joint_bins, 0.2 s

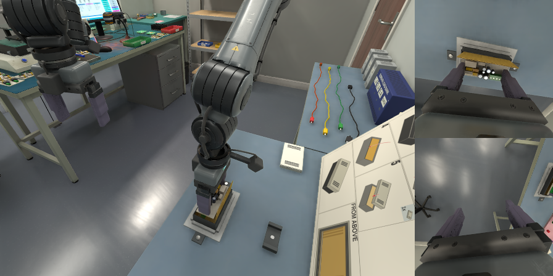R joints 30 -13 -36 80 20 -112 19, 503 48 230, 0 0 -100, 0 100 0, 94. L joints 63 39 -92 58 -63 -8 3, 534 359 59, 0 0 -100, 97 -25 0, 80. Torso joints 627. Base. Camera 849 402 493, -77 -14 -62, -18 98 1

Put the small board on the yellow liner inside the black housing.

128 128 128 128 128 128 128 255 125 124 127 120 133 130 124 206 128 128 128 128
